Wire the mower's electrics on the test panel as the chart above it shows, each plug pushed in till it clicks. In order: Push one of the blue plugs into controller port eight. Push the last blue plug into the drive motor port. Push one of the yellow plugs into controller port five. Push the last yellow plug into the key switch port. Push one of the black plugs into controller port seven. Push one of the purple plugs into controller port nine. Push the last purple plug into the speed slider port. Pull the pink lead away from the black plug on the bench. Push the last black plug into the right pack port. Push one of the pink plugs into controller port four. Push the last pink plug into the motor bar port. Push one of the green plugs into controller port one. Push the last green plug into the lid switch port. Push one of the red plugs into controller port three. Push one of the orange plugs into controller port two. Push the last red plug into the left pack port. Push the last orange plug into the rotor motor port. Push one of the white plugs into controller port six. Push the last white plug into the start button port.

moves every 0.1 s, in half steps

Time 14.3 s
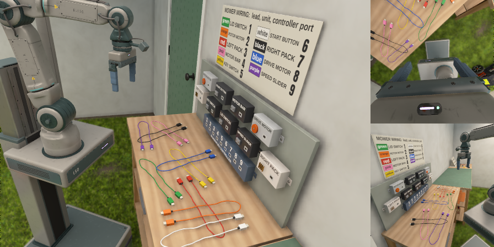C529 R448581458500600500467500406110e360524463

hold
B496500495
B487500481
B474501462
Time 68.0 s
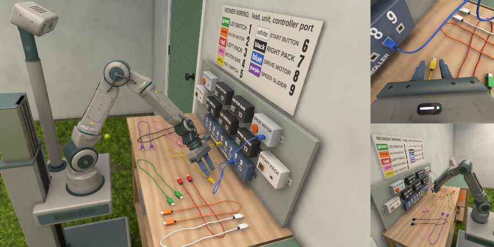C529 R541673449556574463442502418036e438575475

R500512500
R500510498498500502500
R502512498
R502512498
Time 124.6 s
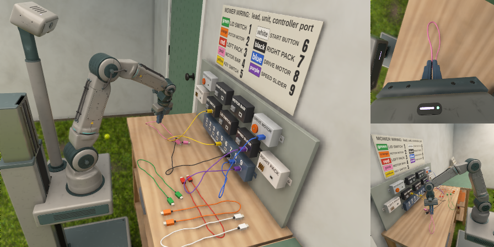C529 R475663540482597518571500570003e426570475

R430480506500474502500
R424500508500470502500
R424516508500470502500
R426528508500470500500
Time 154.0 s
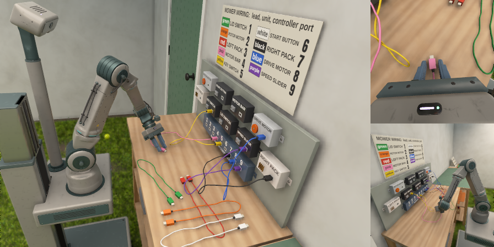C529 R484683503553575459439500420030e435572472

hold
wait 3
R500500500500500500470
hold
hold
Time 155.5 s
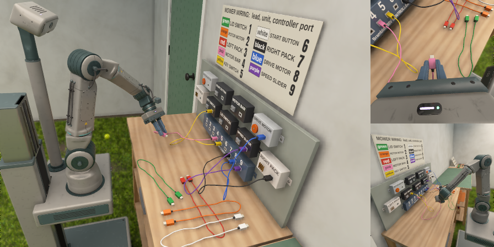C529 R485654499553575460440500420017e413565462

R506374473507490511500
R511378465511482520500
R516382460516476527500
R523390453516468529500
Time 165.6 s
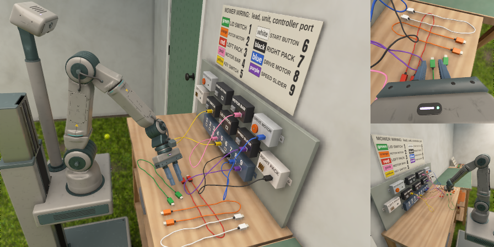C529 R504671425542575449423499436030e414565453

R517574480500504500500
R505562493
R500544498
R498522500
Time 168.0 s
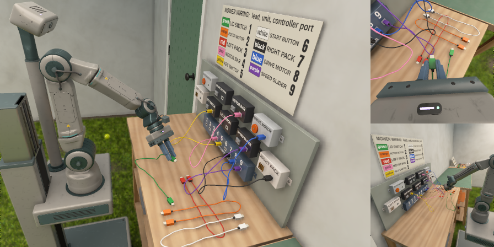C529 R496652448554574460440500420017e391564451

R481480637500460502500
R486488639500460500500
R492496640500458500500
R498500641500458500500
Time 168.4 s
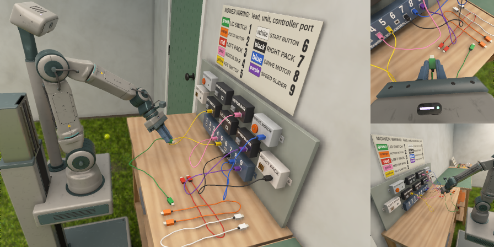C529 R493649473562574474462499408017e389564450

R506504642502458500500
R512510641502458500500
R521516638502458500500
R533520636500458500500
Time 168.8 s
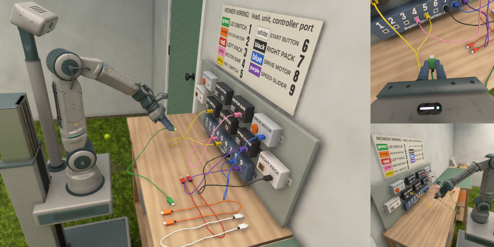C529 R495650505567574495494499400017e400564455

R546526632502458500500
R557532623502460500500
R573538609502466500500
R590542595500474498500
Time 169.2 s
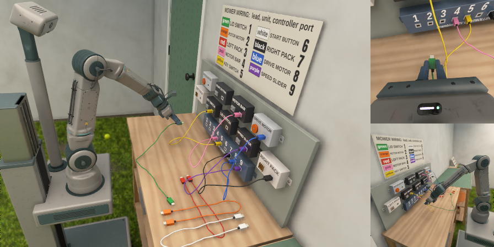C529 R506656530565575513520500402017e418567465

R603544575500484498500
R609542556
R602536539
R583526524
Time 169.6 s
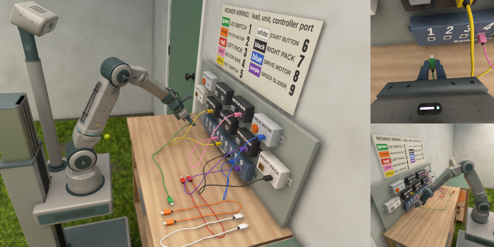C529 R524663542564575518527499404017e439575476

R555514512
R528506502
hold
hold
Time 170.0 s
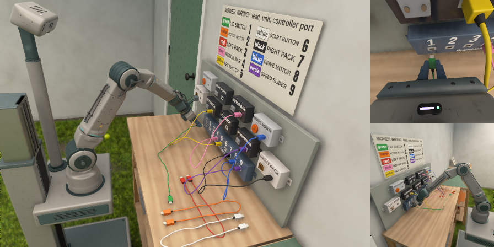C529 R533666545564574518527499404017e444579478

hold
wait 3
R502498500
R504494501
R508492501
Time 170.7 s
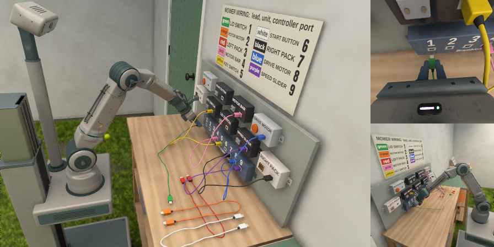C529 R534666545564574518527500404017e444579478

R510492501500498500500
R512496502
R510500501
R510502503
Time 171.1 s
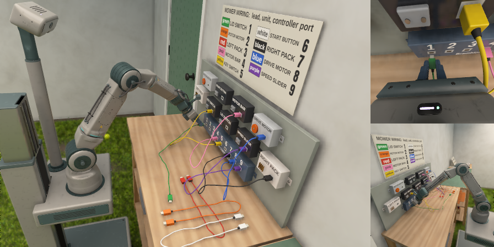C529 R536665545564574518528499404017e445579477

R512504504
R512504504
R512504502
R512500502
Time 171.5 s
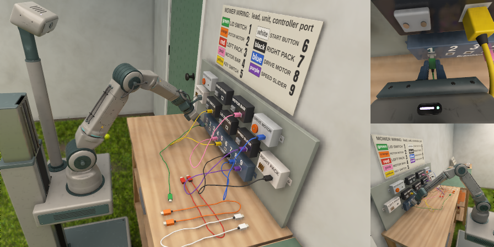C529 R538665546564574518528499404017e447581478

R512500504
R514500504
R516500504
R518500504
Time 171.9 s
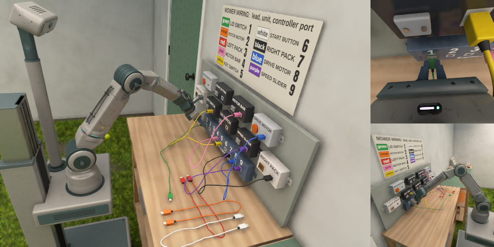C529 R539665546564575518528499404017e449582478

R522500505
R525500508
R520500505
R520500505503500496500
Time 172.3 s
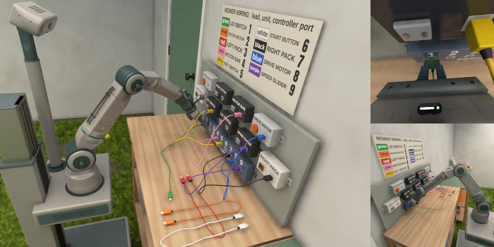C529 R540665546563576517528499404017e450583478

R518502505
R514502504
R508500503
R506500503
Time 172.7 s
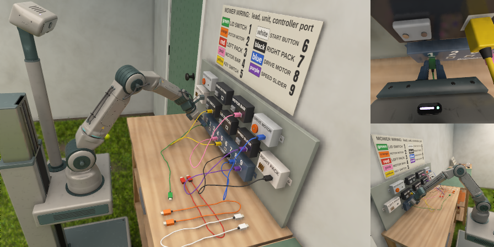C529 R540665546563575518528499404017e450582478

hold
R508500501
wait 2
R502500500500500500500
hold
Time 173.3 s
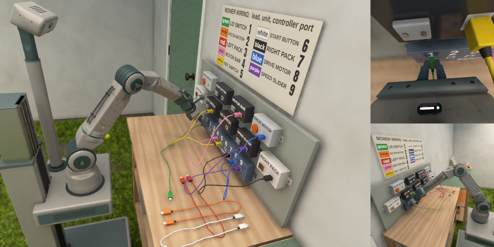C529 R540665546564575518528500404017e450582478

hold
hold
R500500500
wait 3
R500500500500500500513
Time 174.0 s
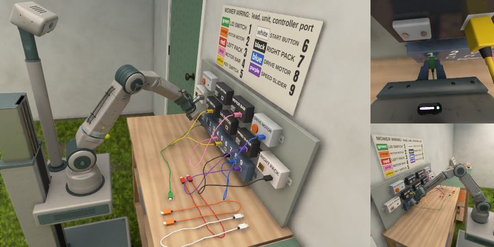C529 R540665546564575518528500404022e449582478

hold
hold
hold
R496496497
R481484493500500498500
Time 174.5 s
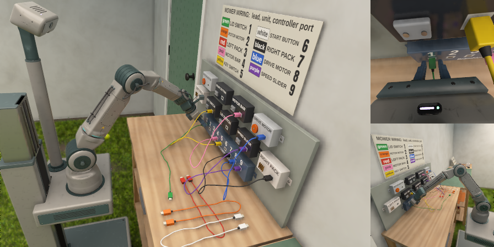C529 R540665546564575518528500404030e449582478

R460468486
R429454476
R408450463500504500500
R396452447500520500500
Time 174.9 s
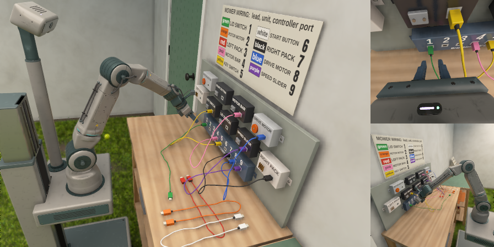C529 R525656541565574517526500403030e437574473

R396458435500540500500
R400464421500556502500
R406468410500564502500
R415476399500568502500
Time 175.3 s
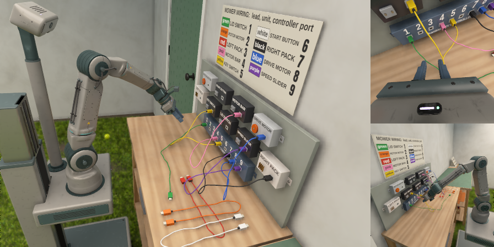C529 R505649524566574492488500401030e419567467

R426482395498570500500
R437490388498572502500
R446494381498572502500
R455500373500572502500
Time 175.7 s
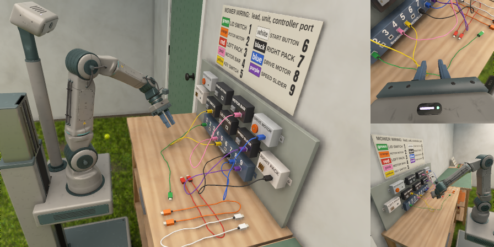C529 R492647501555575462442500418030e411565463

R466506368500570500500
R477512365498566500500
R485516365498562502500
R494520368500556502500
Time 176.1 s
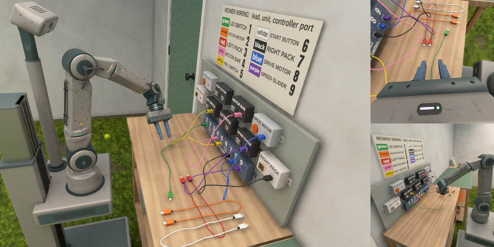C529 R488649474532575442413500451030e409564459

R502526369500548500500
R512530372500542500500
R515532377500536500500
R521534382498528500500
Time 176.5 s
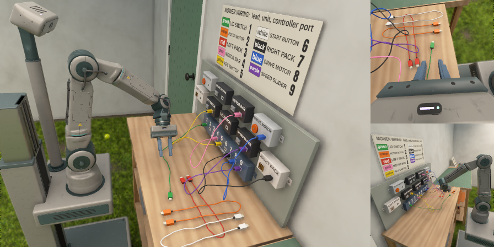C529 R490656448515575435402500478030e412565457

R523534392498520500500
R522530414500512500500
R519522440
R508510469
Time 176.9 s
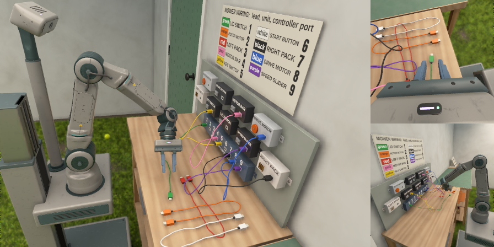C529 R494661433509575434401500486030e419566457

R503502490
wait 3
R500500500
hold
hold
R504514486500502500500
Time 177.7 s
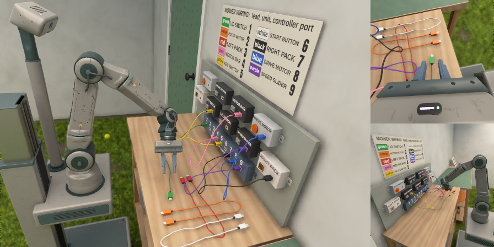C529 R495661431510575434401500485030e419566456

R508528473500506500500
R511548463500510502500
R509560465498514500500
R506568475498512500500
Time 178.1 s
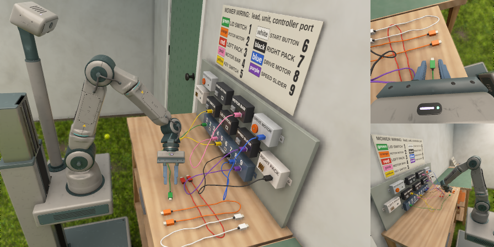C529 R497672424504574433400500493030e428568457

R502568486500508500500e558520502
R501554494500504500500
R500540498
R500520502
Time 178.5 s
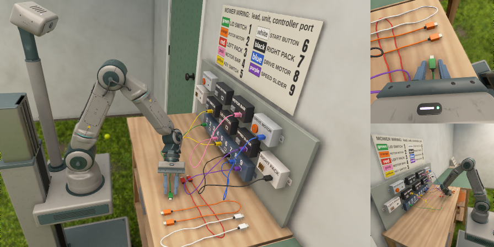C529 R497682423502574433400500496030e438572458

hold
R500500500
hold
hold
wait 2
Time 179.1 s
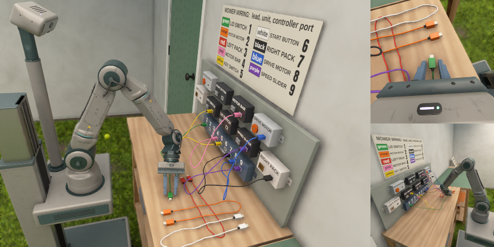C529 R497682423503574433400500496030e438572458

R500500500500500500470
hold
hold
hold
R500488498
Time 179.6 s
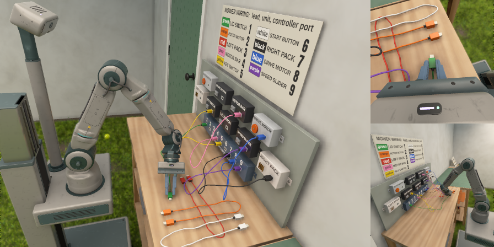C529 R497682423503574433400500496017e438572458

R499466494
R497434494502498500500
R494402499504496501500
R494386513512484502500
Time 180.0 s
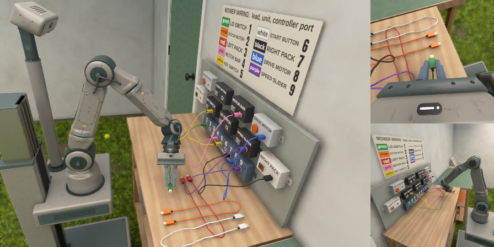C529 R496667423504576435400500493017e428568456

R496386532524464503500
R502396547531448506500
R504412557533440509500
R511428566531436512500
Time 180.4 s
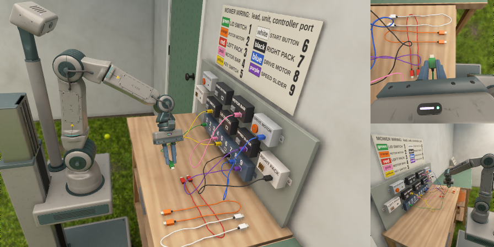C529 R496649431519586453407500463017e404564452

R512438570526434516500
R518446573518432515500
R524456576511430510500
R532464577504428503500
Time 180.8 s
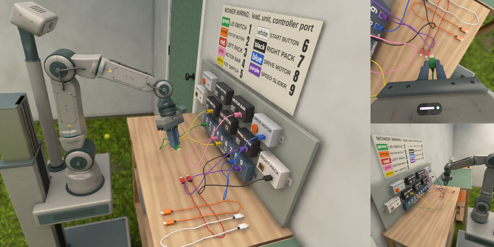C529 R500636448528594479440500420017e398564451

R537470578499428496500
R545476579496430485500
R553482580493432477500
R564488580494434471500
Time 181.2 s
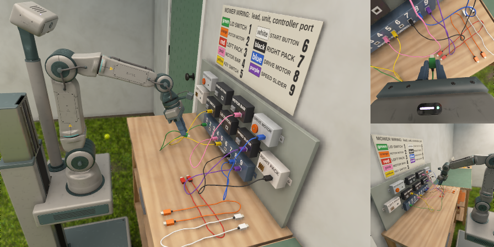C529 R508632462543590491479500402017e398564451

R573496581499436465500
R586504581503442464500
R598512578505450466500
R609520572503464476500
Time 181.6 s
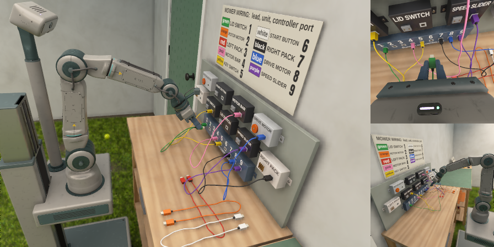C529 R528633481563576515524500403017e406564453

R615528559
R603528543
R583522530500500498500
R552514515
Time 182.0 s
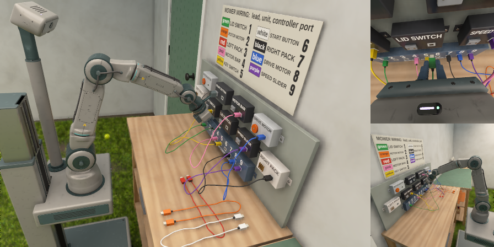C529 R547637489564575518528500404017e425568460

R523506505
hold
hold
hold
hold
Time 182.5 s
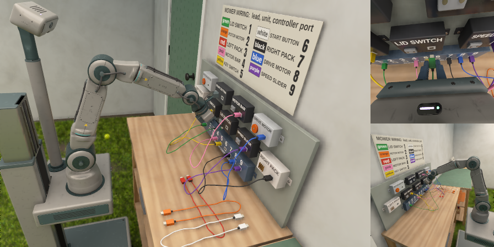C529 R548638490564574518528500404017e428568461

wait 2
R502500500
R506496501
R510494501
R512494502
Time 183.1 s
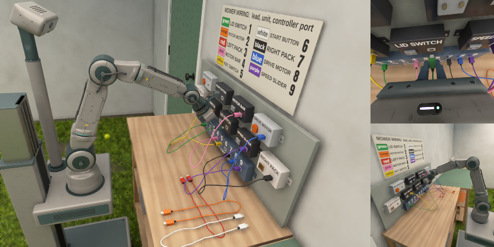C529 R550637490564574518528500404017e429569461

R512498502
R512502504
R512504504
R510502503
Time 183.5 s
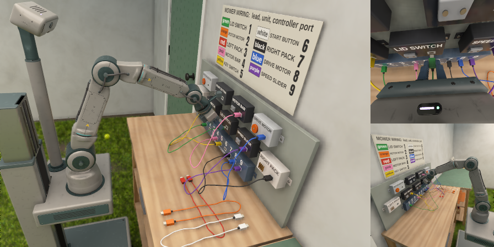C529 R552637491564574518528500404017e431570462

R510502501
R510504503
R512504504
R512500504
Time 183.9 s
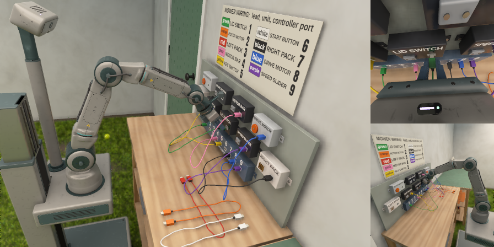C529 R554638491564575518528500404017e433570463

R514500504
R516500504
R518500504
R520500505
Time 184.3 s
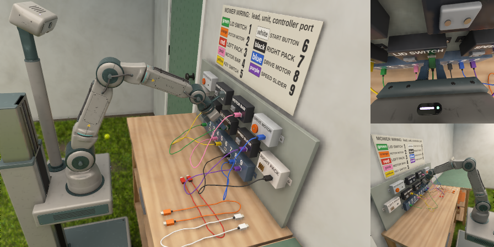C529 R555638492563575518528500404017e435571463

R523500505
R520500505
hold
hold
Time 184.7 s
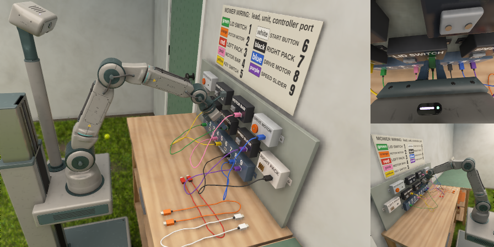C529 R556638492563576518528500404017e436572464

R512502502503500494500
R508502501
R504500501
hold
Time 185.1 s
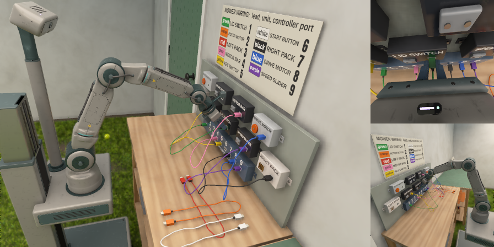C529 R556638492564575519528501404017e436571463

hold
R502500500500500500500
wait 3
R500500500500500500500
hold
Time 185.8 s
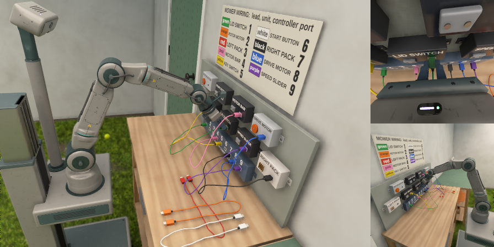C529 R556638492563575519528501404017e436571463

hold
hold
R500500500500500500513
hold
hold
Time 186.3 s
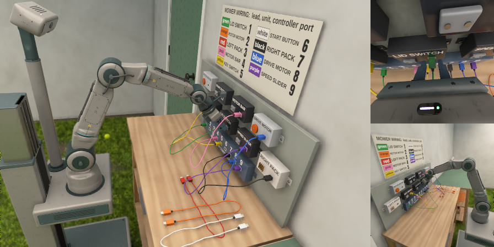C529 R556638492563575519528501404030e436571463

hold
R496498497
R479486493500500498500
R454472483
R421462471500496498500
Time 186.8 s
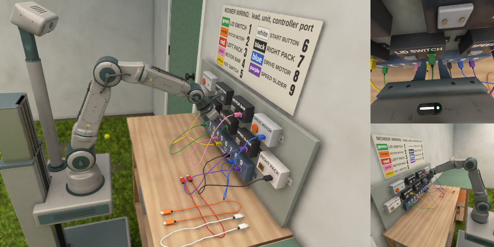C529 R552635490564575519528500404030e431569461

R399466457500490500500
R392476448500476500500
R398488447500460500500
R407498442500448502500
